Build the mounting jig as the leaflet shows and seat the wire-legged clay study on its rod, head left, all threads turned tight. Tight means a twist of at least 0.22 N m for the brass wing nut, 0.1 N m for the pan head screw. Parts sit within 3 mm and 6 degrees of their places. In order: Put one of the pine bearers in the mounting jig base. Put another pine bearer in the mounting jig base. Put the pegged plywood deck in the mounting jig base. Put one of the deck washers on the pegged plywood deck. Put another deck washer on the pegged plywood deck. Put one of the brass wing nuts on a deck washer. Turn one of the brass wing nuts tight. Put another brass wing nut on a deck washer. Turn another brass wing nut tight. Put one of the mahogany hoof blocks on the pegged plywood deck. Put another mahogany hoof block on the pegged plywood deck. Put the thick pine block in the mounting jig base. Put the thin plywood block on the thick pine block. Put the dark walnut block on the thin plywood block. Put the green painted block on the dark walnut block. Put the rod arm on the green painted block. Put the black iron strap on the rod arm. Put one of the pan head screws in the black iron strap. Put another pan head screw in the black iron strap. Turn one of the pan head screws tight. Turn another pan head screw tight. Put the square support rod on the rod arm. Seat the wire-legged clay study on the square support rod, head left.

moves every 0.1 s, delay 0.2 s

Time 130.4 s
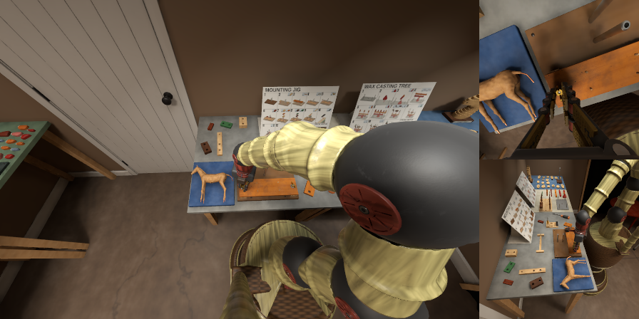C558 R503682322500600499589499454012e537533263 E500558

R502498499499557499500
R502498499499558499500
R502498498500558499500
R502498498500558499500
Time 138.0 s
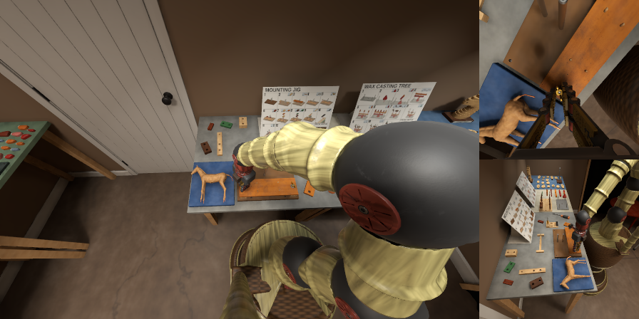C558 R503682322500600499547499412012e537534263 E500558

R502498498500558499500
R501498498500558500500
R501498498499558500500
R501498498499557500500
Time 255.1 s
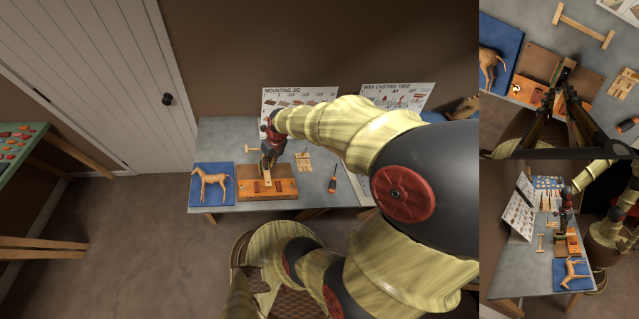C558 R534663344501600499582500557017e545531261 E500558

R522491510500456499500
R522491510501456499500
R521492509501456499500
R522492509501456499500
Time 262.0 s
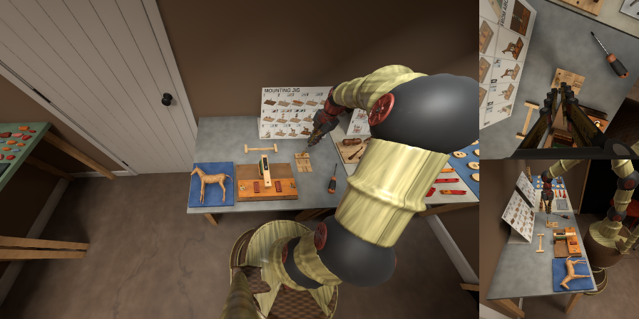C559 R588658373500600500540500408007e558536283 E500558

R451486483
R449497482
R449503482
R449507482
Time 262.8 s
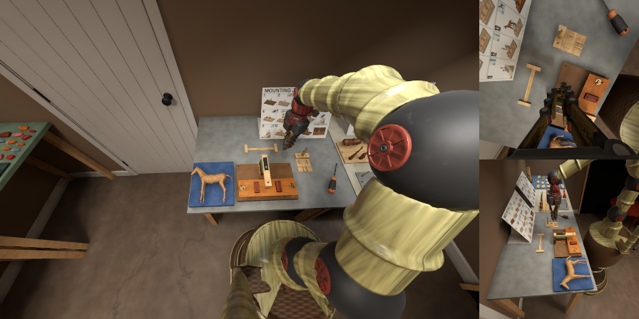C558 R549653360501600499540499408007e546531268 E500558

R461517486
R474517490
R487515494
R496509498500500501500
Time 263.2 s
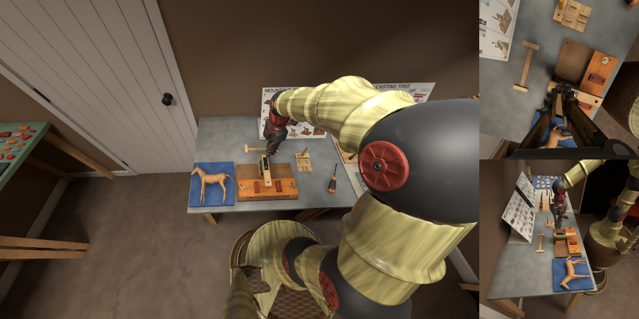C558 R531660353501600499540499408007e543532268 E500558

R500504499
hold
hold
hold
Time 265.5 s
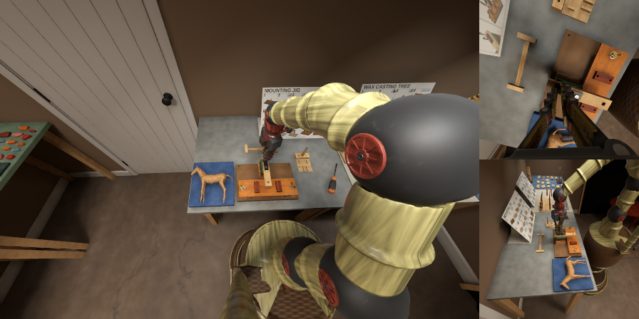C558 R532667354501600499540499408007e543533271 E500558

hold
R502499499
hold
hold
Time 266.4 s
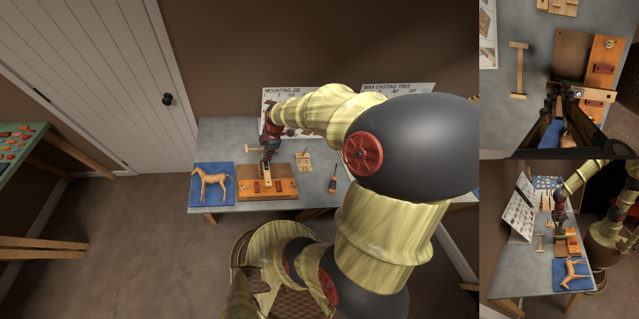C558 R532668354500600499502499400007e543534272 E500558

R502499498500555499500
R502499498500556499500
R502499498500556500500
R502499498500555500500
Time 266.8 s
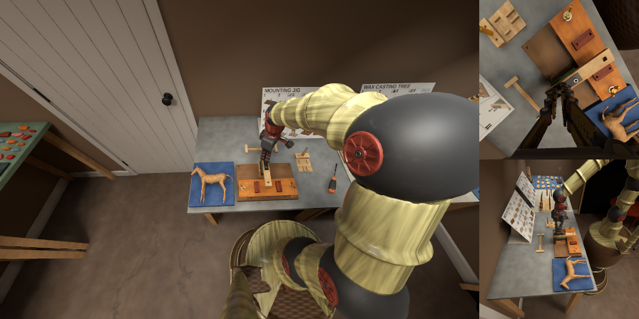C558 R532668354501600499431500427007e543534272 E500558

R502499498500554500500
R502499498500555500500
R502499498501555500500
R501499498500555499500
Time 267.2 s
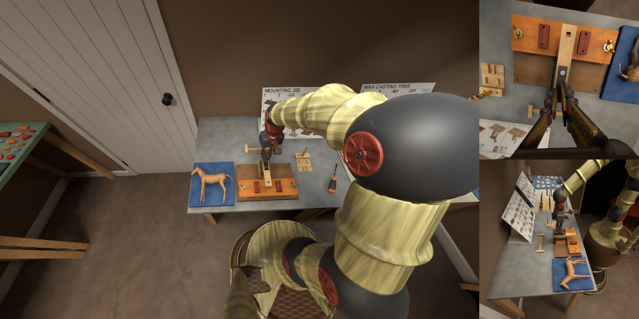C558 R532668353500600499400500508007e543534272 E500558

R501499498500554500500
R501499498500555500500
R501499498500555500500
R501499498500555500500
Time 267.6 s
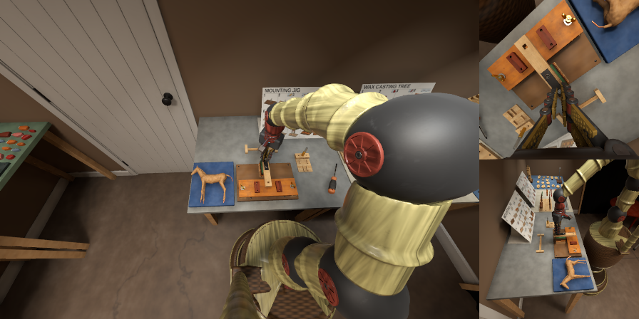C558 R532668353500600499435501576007e543534271 E500558

R501499498500554500500
R501499498500554499500
R500499499500555499500
R501499499500555500500
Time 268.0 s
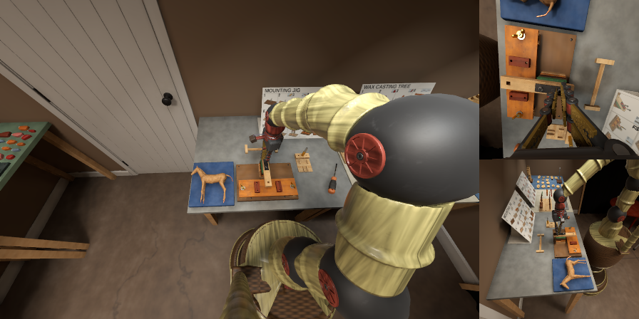C558 R532668353500600499498501600007e543534271 E500558

R501499499500555500500
R501499499500554500500
R501499499500551500500
R501499499500533500500
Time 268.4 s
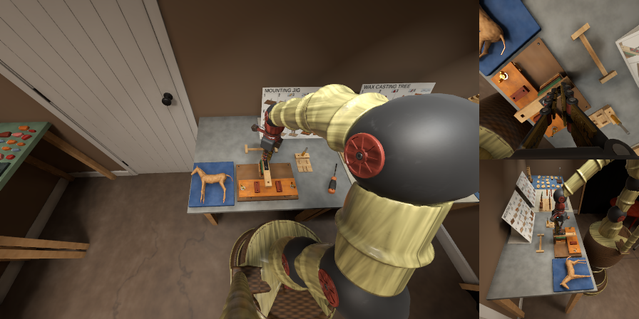C558 R531668353500600499569501572007e543534271 E500558

hold
R501499499500502499500
hold
hold
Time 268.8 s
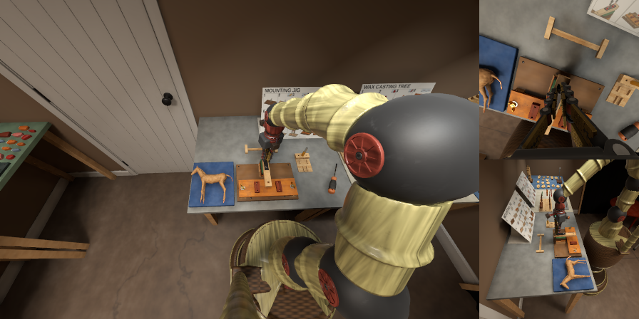C558 R531668353500600499592500540007e543534271 E500558

R501499499500499500509
R501499499500494500500
R502499499500475500500
R502499498500456500500
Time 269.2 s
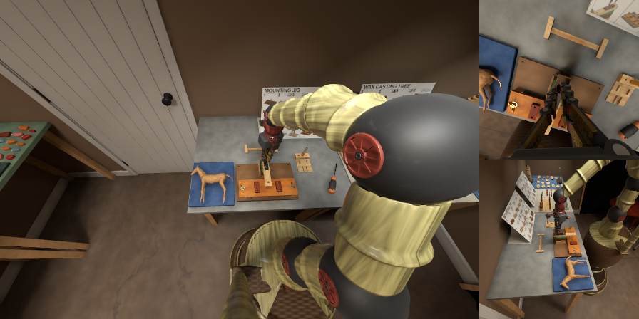C558 R531668353501600499590499543007e543534272 E500558

R502500498500446501500
R501499499499443501500
R501498499500443500500
R501498499500443500500
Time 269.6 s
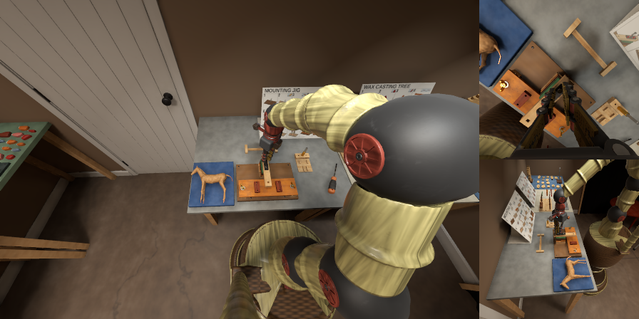C558 R532668353500600499550501586016e543534272 E500558

R502499498500443500500
R502499499500443500500
R502499500500443500500
R502498500500443500500
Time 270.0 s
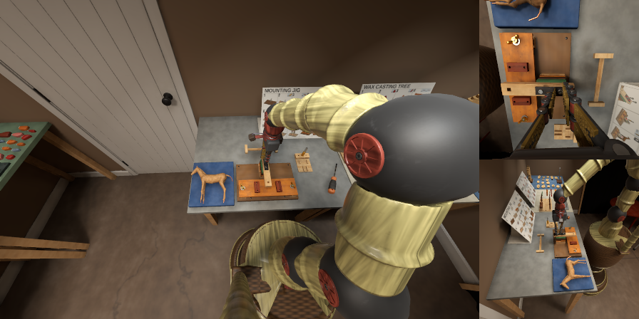C558 R532668353501600499461501592016e543534271 E500558

R502498500500443500500
R501498499500443500500
R501499500500443500500
R501499500499443500500
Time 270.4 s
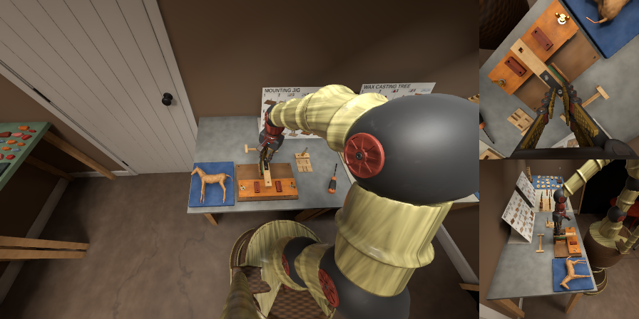C558 R532668353501600499406501535016e543534271 E500558

R501498500499444500500
R501498500500444500500
R501498499500443501500
R500499499500443500500
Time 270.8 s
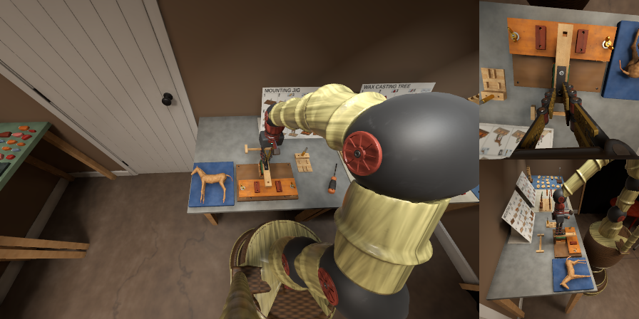C558 R532668353501600499406500465016e543534272 E500558

R500499500500443500500
R500499499500443500500
R501498499500443500500
R501498499500443500500
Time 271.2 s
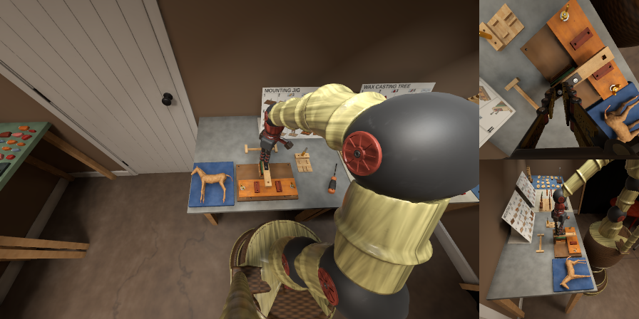C558 R532668354501600499461499408016e543534272 E500558

R500498499500443501500
R500499499500443501500
R500498499500444500500
R501498498500444500491
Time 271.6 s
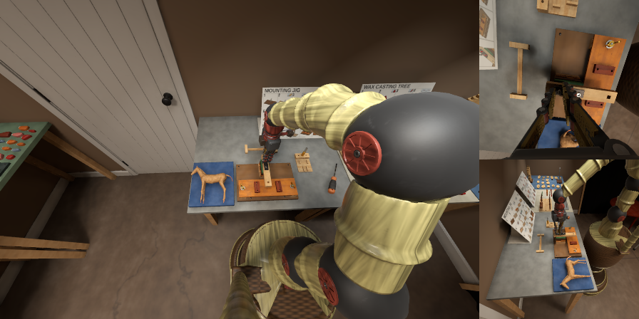C558 R531668354500600499550499413016e543534272 E500558

R501498498500443500500
R501499498500446500500
R500499499500466500500
R501499499500487500500
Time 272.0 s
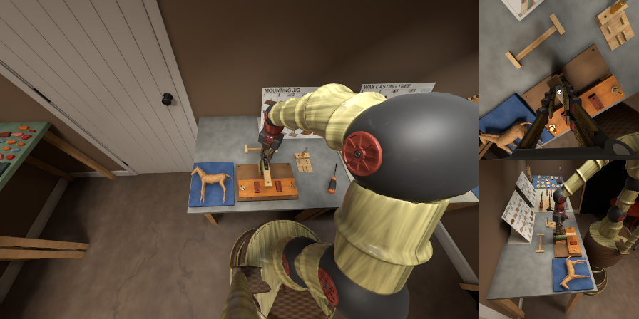C558 R531668353501600499597499475010e543534272 E500558

hold
hold
hold
hold
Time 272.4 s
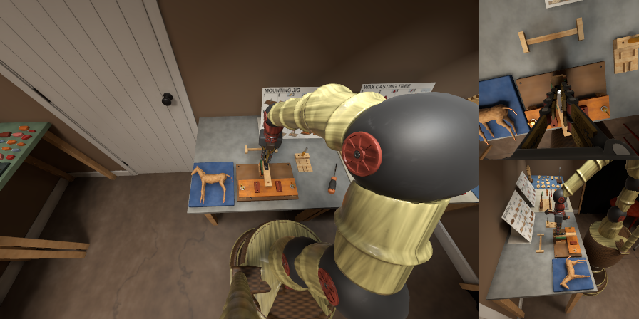C558 R531668353501600499599499487008e543534272 E500558

R501499499500523501500
R501499499500545500500
R501499499500556500500
R501499499500557500500
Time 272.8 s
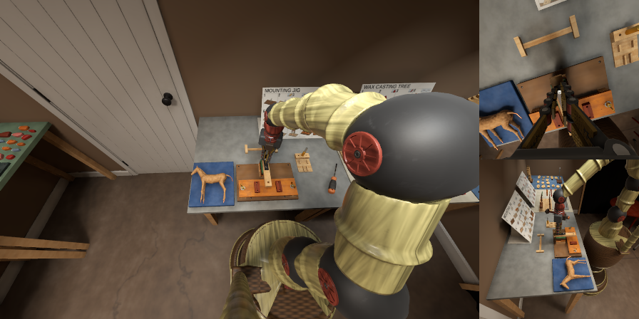C558 R531668353501600499586499449007e543534272 E500558

R502499499501557500500
R502499499500557500500
R502499499500557500500
R502499499500557500500
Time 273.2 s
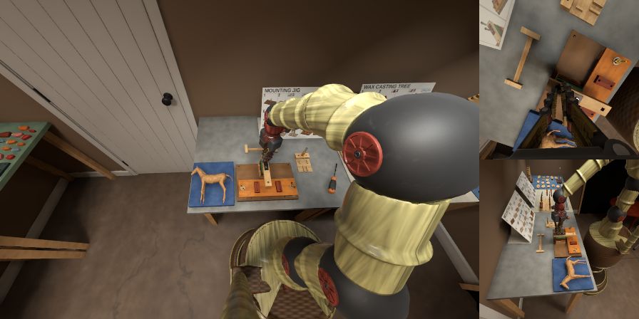C558 R532668354501600499531499405007e543534272 E500558

R502499499500557500500
R502499499500557500500
R502499499500557500500
R502499498500557500500
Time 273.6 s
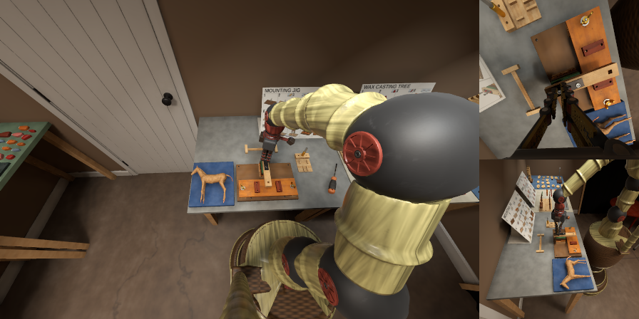C558 R532668354500600499452499413007e543534272 E500558

R502499498500557500500
R502499498500557500500
R502499498500557500500
R502499498500557500500
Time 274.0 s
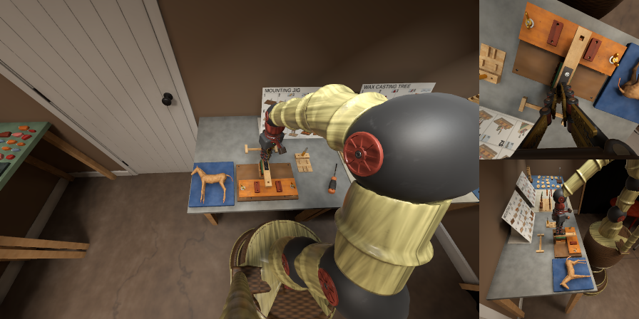C558 R532668353500600499401500486007e543534272 E500558

R502499498500557500500
R501499498500557499500
R501499498500557499500
R501499498500557500500
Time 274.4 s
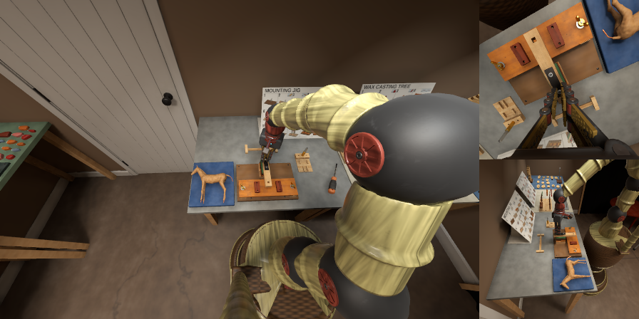C558 R532668353501600499422501562007e543534272 E500558

R501499498500557500500
R501499498500557500500
R501499498500557500500
R501499498500557500500
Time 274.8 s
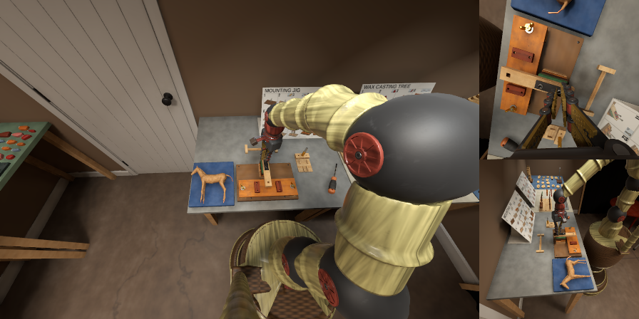C558 R532668353501600499482501598007e543534272 E500558

R501499498500557500500
R501499499500557500500
R501499499500557500500
R501499499500553499500
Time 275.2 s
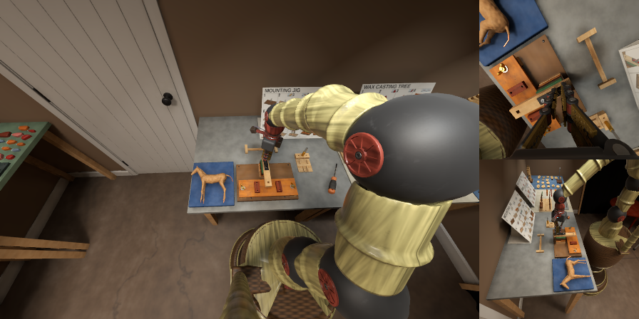C558 R531668353500600499568501574007e543534272 E500558

R501499499500534499500
R501499498500514500500
hold
hold
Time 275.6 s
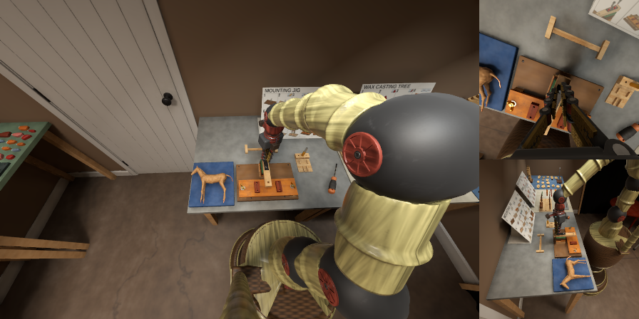C558 R531668353501600499591500541007e543534272 E500558

R501499498500498500509
R501499498500494500500
R501499498500475500500
R501499498500455500500
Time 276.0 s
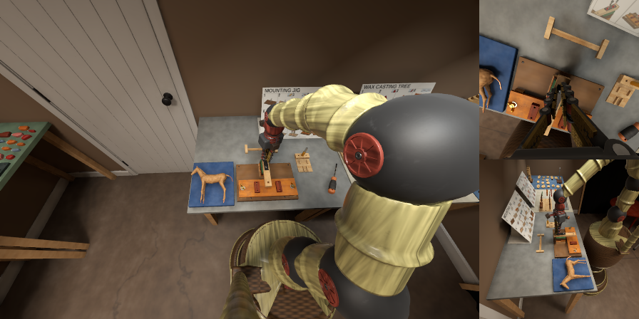C558 R531668353500600499589500546007e543534271 E500558

R502499498500445500500
R502499499500443500500
R502498499500443500500
R501498499500443500500
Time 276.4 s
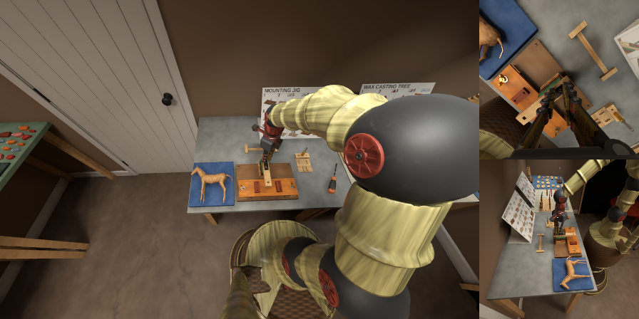C558 R532668353500600499531501595016e543534271 E500558

R501498499500443500500
R501498499500443500500
R502499500500443500500
R502499500500443500500
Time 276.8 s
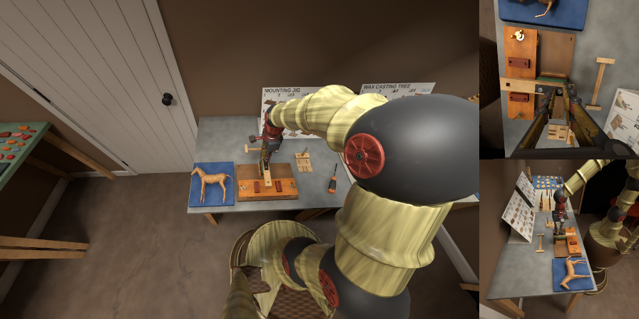C558 R532668353501600499452501588016e543534271 E500558

R502499500500443500500
R501498499500443500500
R501498499500443500500
R501498500500443500500
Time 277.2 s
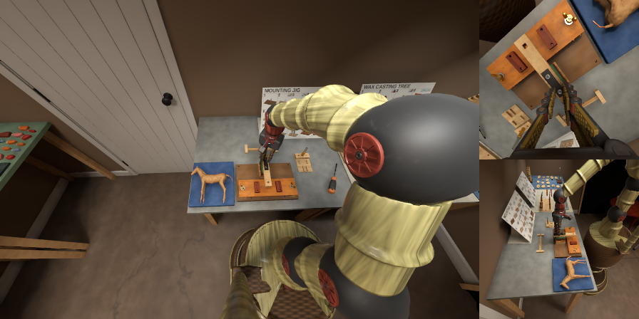C558 R532668353501600499403501525016e543534271 E500558

R501499500500444500500
R501499500500444500500
R501499500500443500500
R501498500500443500500
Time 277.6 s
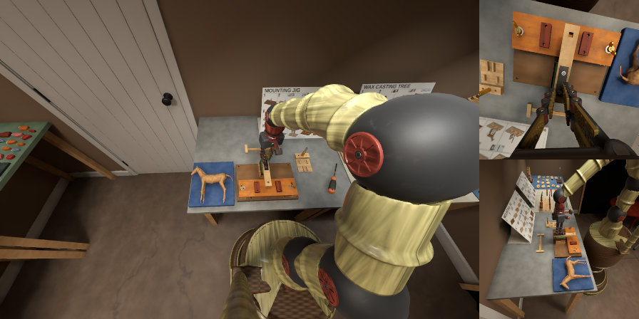C558 R532668353500600499410500456016e543534272 E500558

R500498499500443500500
R500498499500443500500
R500499499500443500500
R500499499500444500500
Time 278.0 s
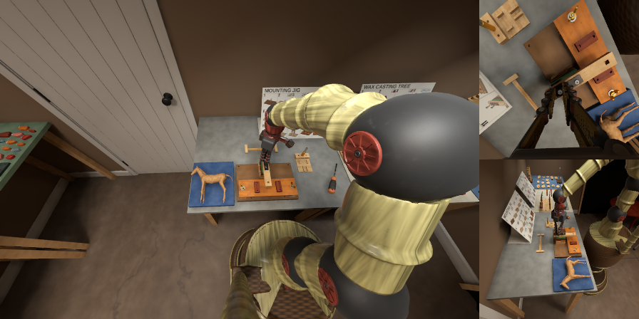C558 R532668354500600499471499404016e543534272 E500558

R500498499500444500500
R501498499500443500500
R501498498500443500500
R500499498500443500491
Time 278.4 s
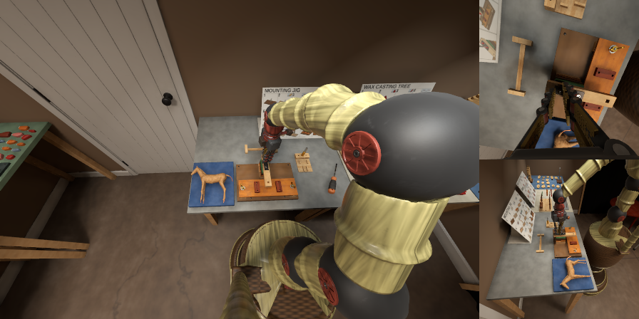C558 R531668354501600499550499413016e543534272 E500558

R500499498500443500500
R501499499500447501500
R501499499500466501500
R501498499500487500500
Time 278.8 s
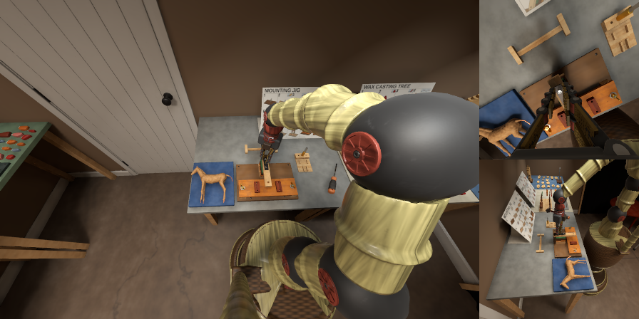C558 R531668353500600499598499482016e543534272 E500558

hold
R501498499500500500500
hold
hold
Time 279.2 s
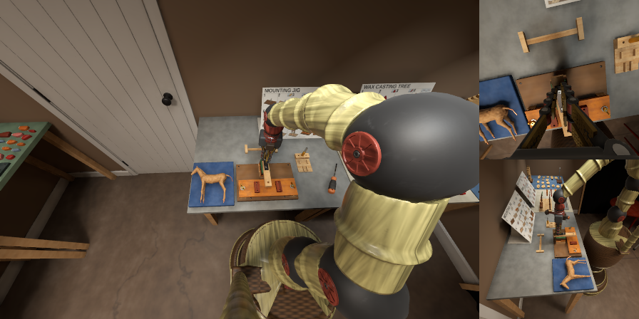C558 R531668353501600499599499487007e543534272 E500558

R501498499500523500500
R501498499501546500500
R502498500501556500500
R502498500500557500500
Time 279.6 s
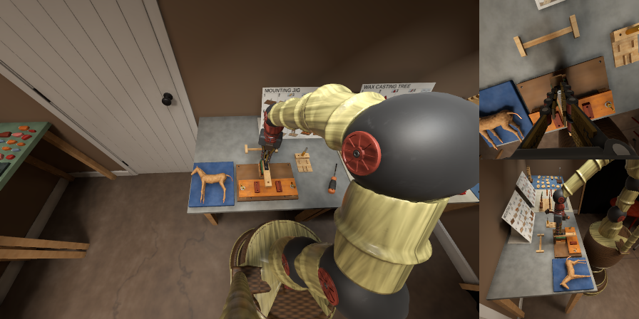C558 R531668353501600499590499457007e543534272 E500558

R502498500500557500500
R502499499500557500500
R502499499500557500500
R502499499500557500500
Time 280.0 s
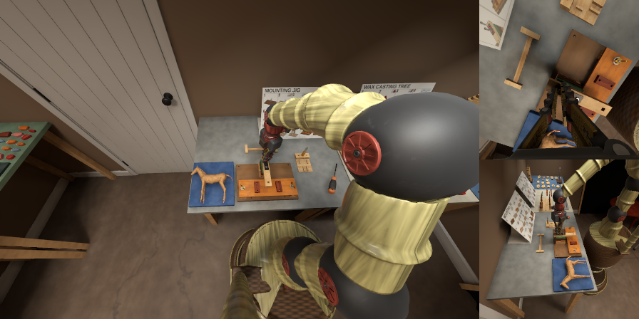C558 R532668354500600499521499402007e543534272 E500558

R502499499500557500500
R502499499500557500500
R502499498500557500500
R502499498500557500500
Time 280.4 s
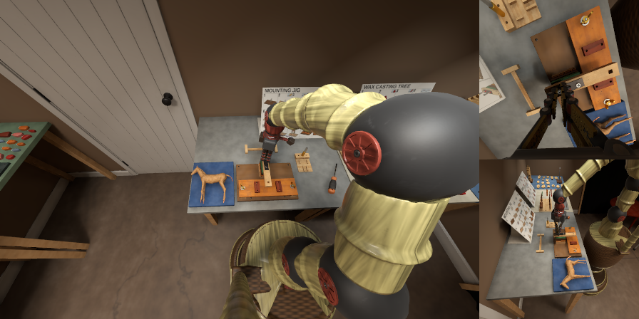C558 R532668354500600499451499413007e543534272 E500558

R502499498500557500500
R502499498500557500500
R502499498500557500500
R501499498500557500500
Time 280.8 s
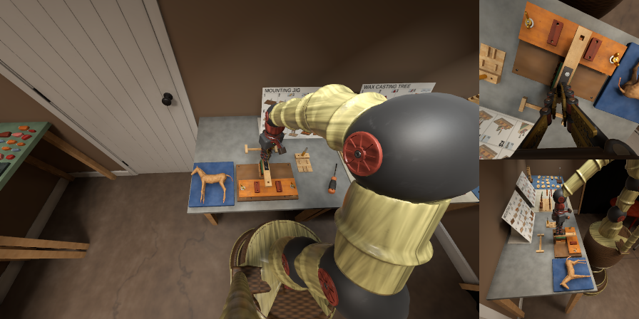C558 R532668353500600499401500486007e543534272 E500558

R501499498500557500500
R501499498500557500500
R501499498500557500500
R501499498500557500500
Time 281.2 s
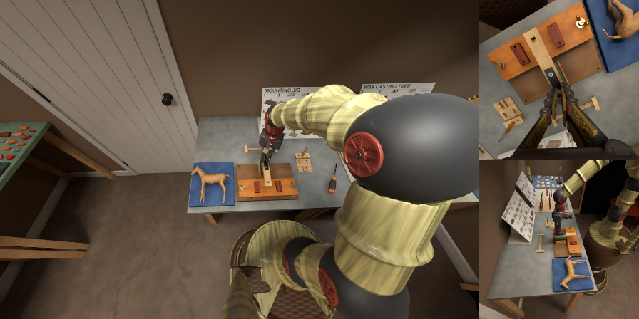C558 R532668353500600499416501554007e543534272 E500558

R500499498500557500500
R500499498500557500500
R500499499500557500500
R500499499500557500500
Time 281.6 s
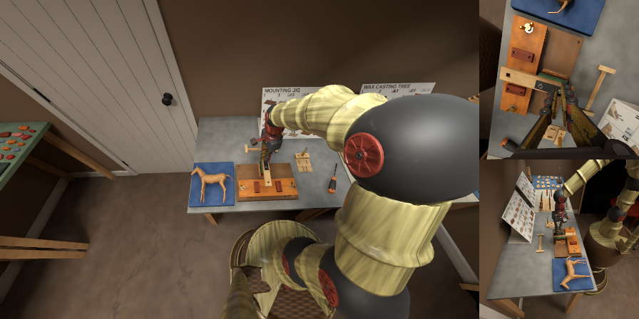C558 R532668353500600499482501598007e543534272 E500558

R500499499500557500500
R500499499500557500500
R500499499500557500500
R501499499500553500500
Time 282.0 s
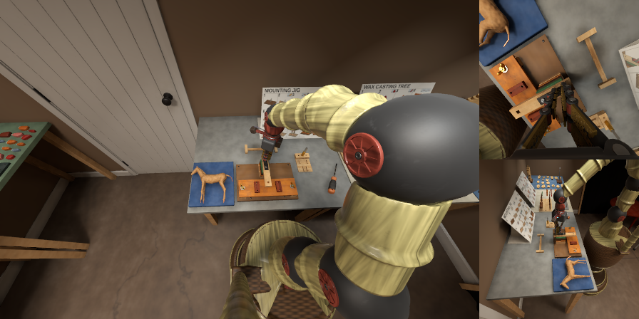C558 R531668353500600499568500574007e543534272 E500558

R501499499500535500500
hold
hold
hold
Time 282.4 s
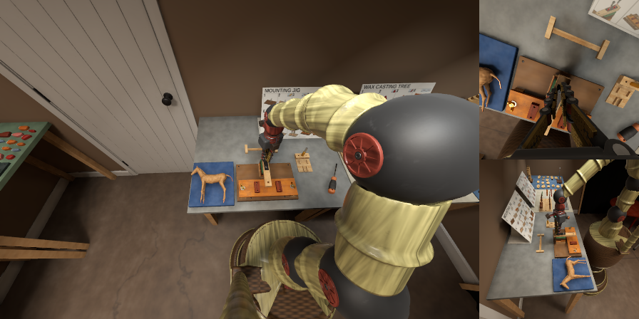C558 R531668353501600499591500540007e543534272 E500558

R501499499500499500509
R501499499500494500500
R501499499500476500500
R501499499500456500500
R502499499500445500500
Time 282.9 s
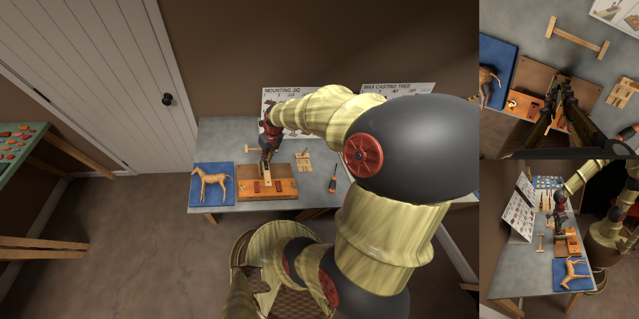C558 R531668353501600499580500560009e543534272 E500558

R502499499499443500500
R502498499499443500500
R502498499500443500500
R502498499500443501500
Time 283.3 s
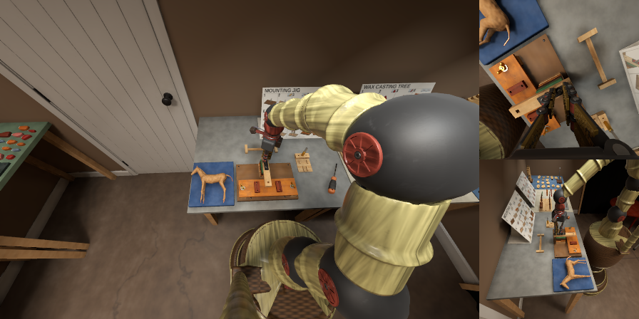C558 R532668353501600499521501598016e543534272 E500558

R502498498500444501500
R501498499500444500500
R501499500500443500500
R501499500500443500500
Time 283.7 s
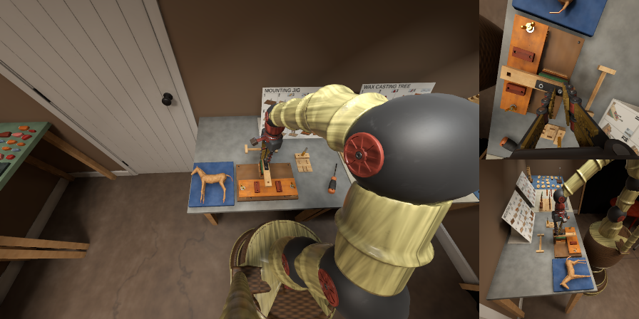C558 R532668353501600499436501577016e543534272 E500558

R502499500500443500500
R502498499500443500500
R501498499500443500500
R501498500500443500500
